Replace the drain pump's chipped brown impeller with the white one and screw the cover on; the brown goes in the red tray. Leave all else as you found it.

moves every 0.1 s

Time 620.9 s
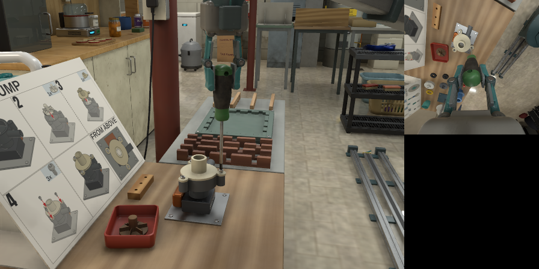C521 R508536415500600500599500514032e531486422

R499502500500577500500
R499502500500578500500
R499503500500578500500
R499503500500578500500
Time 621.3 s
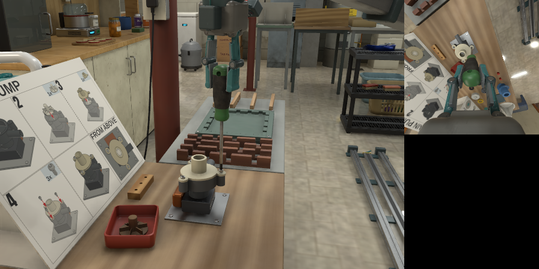C521 R508536415500600500573500432032e531486422

R499502501500578500500
R499502501500578500500
R499502501500578501500
R499503501500578501500
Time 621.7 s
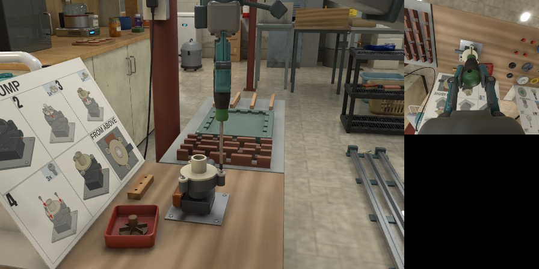C521 R508536416500600500493500400032e531486422

R499502501500578501500
R499502501500578500500
R499502501500578500500
R500502500500578501500
